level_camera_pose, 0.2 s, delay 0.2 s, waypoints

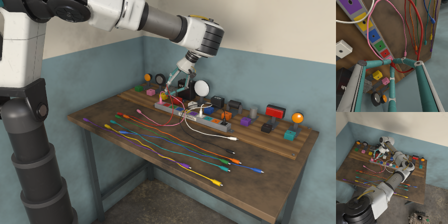R -6 502 1187, -51 85 10, -85 -52 9, 6, tips 0 -9 197, 8 4 198, -9 6 198. Base. Camera 608, -1 46 89, 100 1 0
R498626547449585510415448509006t500500500i500500500m500500500 B500500500

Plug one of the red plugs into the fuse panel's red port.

R499632546457590502410457511015t500517493i478487489m525484487 B500501500
